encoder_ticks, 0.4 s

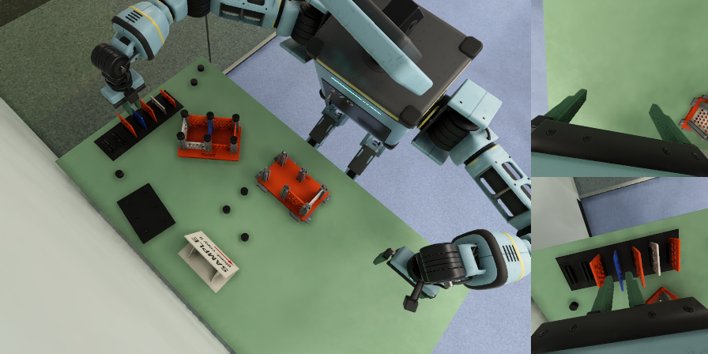R joints 134 58 -115 68 -78 84 -83, 564 -513 95, -1 0 -100, -100 0 1, 22. L joints 128 73 -89 113 97 -98 41, 439 385 152, 0 0 -100, 0 -100 0, 110. Torso joints 396. Base. Camera 799 163 1028, -34 -21 -91, -67 74 8
3575,2710,739,2820,1161,3004,1105,22,3505,2878,1031,3337,3153,928,2514,110,396,0,0,2048

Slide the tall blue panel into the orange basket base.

3538,2714,739,2828,1152,2961,1111,22,3505,2878,1031,3337,3153,928,2514,110,396,0,0,2048
